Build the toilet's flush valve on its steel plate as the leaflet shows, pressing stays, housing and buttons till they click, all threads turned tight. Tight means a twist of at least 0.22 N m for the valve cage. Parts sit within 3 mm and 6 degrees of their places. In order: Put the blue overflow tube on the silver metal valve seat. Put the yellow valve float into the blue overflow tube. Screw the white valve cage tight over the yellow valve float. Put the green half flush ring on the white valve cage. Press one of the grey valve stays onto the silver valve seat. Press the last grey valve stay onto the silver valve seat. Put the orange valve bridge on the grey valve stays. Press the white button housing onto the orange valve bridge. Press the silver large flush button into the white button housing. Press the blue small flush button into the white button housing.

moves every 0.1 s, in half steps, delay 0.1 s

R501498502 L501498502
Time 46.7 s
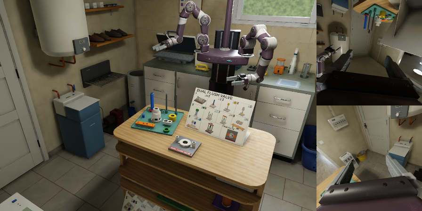C527 R490620750410531470472510596094e565537766 L635664666401508490510498401094e695592662

R502498499 L508500497508494494500
R502498493500498500500 L517500492519486485500
R505500484500494500500 L529500485534476476500
R506500472500492500500 L541502478548464468500
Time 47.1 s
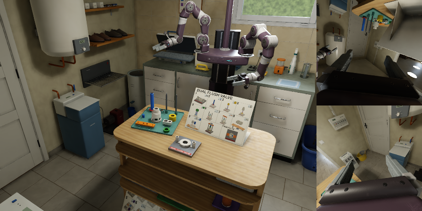C527 R490620748410531469471510595094e565537766 L638664664404519482520509403094e697586663

R509498460500488500500 L549502475554452465500
R512498450500486500500 L553502474556444464500
R514498443500484500500 L554502475554440468500
R518500435500480500500 L554502475551436471500
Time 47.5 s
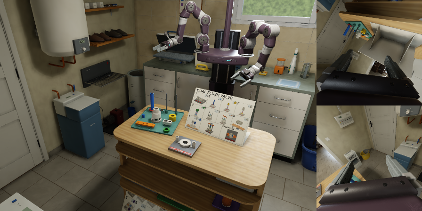C527 R492620740413531462464510593094e566537764 L647664659420548464554532422094e697572668

R523500429500478500500 L557502476546430474500
R526498426498478501500 L556500477543428477500
R532498424497476500500 L558498477538424478500
R537498423499476498500 L560496479531422478500
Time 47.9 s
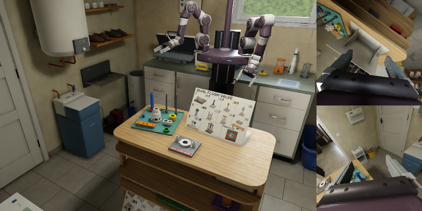C527 R497620725419531450450510586094e566537759 L659665654452573452588539472094e689556675

R541498422500474500500 L558496480531420481500
R544498423500474500500 L558496483532422485500
R546498426500474500500 L553494487538424493500
R550498428500476500500 L547494489545426503500
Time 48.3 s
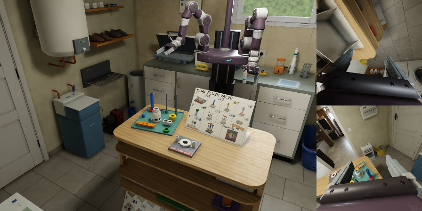C527 R506620707430531435435510575094e568537754 L672664650491590457588527539094e678544683

R551498435500476500500 L543494490547428509500
R549498442498478501500e505500494 L542494492546432507500e517490477
R545498450498480501500 L541492494545434506500
R544498456500482500500 L544492494548432503500
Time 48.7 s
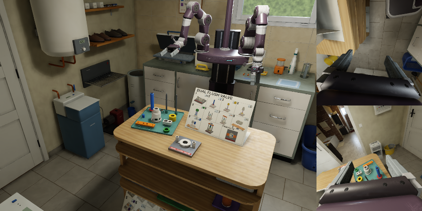C527 R514620696439531427425510566094e570537751 L679663648499599483560514579094e680541682

R541500461499484498500e503498485 L544492494548430500500e515512481
R534498469499486498500e500498487 L541490494548428496500
R526498478500488500500 L540490489534426499500
R519496485 L541492481506424505500
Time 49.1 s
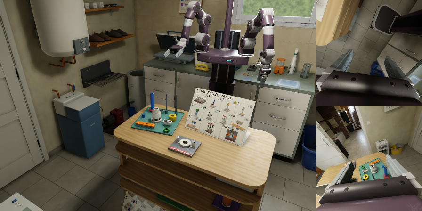C527 R522620687448531420418510557094e571537747 L688661646497598519506482598094e687547673

R514498495500496500500 L539494475480422510500
L536490475467422516500
R501498504 L536488472462424519500
L537488469464426523500
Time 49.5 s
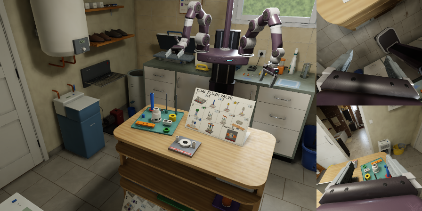C527 R524620686450531420417510555094e572537747 L695660641482598498459494591094e695545677

L540486467464426525500e542496531
L543486464464424523500e535500529
L549486465462424517500
L551484468461424512500
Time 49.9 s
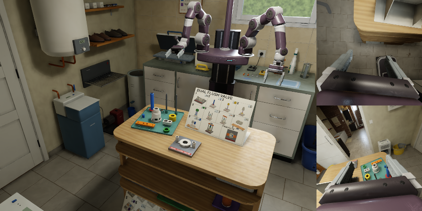C527 R524620686450531420417510555094e572537747 L705657633478588458414503550094e704545685

L554482471462426509500
L549482475462432509500
L538486481466448509500
L527490486476466506500
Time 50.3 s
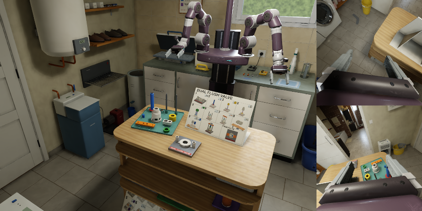C527 R524620686450531420417510556094e572537747 L714654628496574433400502508094e703549692

L517494492487482503500
L506496495494492502500
hold
hold
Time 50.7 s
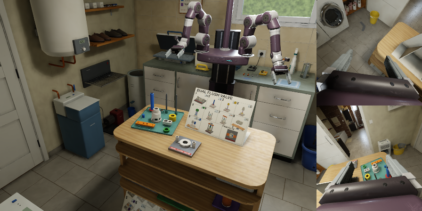C527 R524620686450531419417510555094e572537747 L717653626503568427400499495094e702551694

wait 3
R500498503 L500498503
hold
hold
R500498503 L498498501
hold
hold
B500498502
B499493504
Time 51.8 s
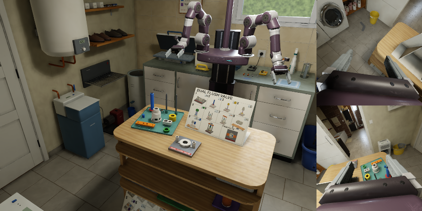C527 R524620686450531419417510555094e572537747 L717653627503568427400499495094e701551694

B497488508
B496483512
L495494506499500498500 B495477515
B495472519
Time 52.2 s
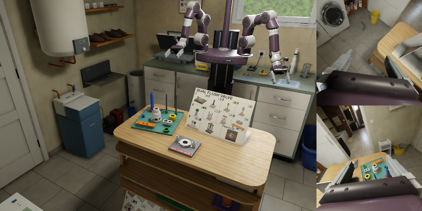C527 R521620686452531418416510553094e566537749 L716653632505568427400499493094e698551700

B494467522
B493463525
B492457529
B492453532
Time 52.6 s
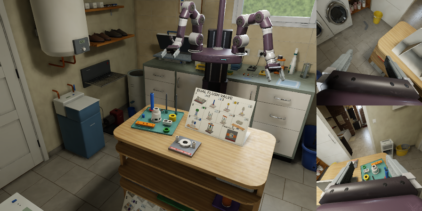C527 R514620686457531415413510547094e554537752 L712653644510568428401500486094e689551713

B491449534
B490445537
B490442539
B489438542
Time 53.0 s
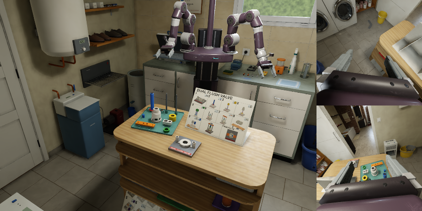C527 R504620685466531411408510538094e536537754 L705653664517568429403500476094e674551729

B489434544
B488432546
B488429548
B488428549
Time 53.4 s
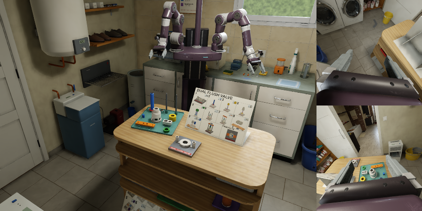C527 R492619682476531408404510528094e519537755 L695653684525568431406500465094e659551744

B488426550
B488425551
B488425550
B487424551
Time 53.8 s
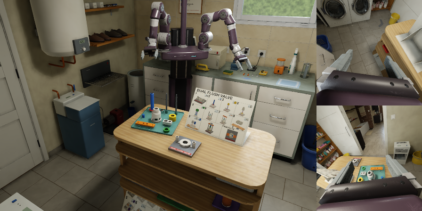C527 R476619676492531405401510512094e488537751 L676653711536568436413500450094e627551766

B487424551
B487424551
B488424551
B488424551
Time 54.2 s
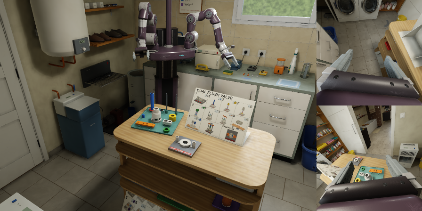C527 R463619668506531405401510497094e463537744 L655653732545568442421500438094e599551779

B488426550
B488429548
B488431547
B489434544
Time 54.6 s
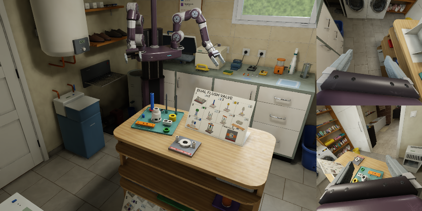C527 R452620659518531407402510484094e446537737 L635653747552568449430500429094e577551786

B489436543
B490440541
B490443538
B491447536
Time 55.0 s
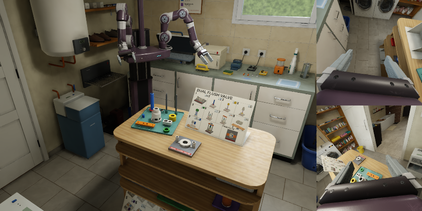C527 R442620649531531410405510471094e423537723 L610653761559568456441500420094e545551792

B491450533
B492455530
B492460527
B493465524
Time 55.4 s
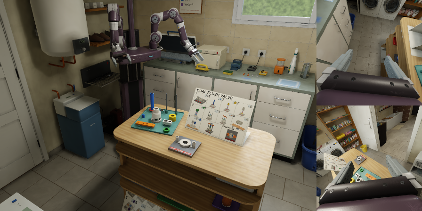C527 R436620641539531414408510462094e411537714 L593653768563568462448500414094e526551793

B494470521
B495474518
B496480514
B497485510
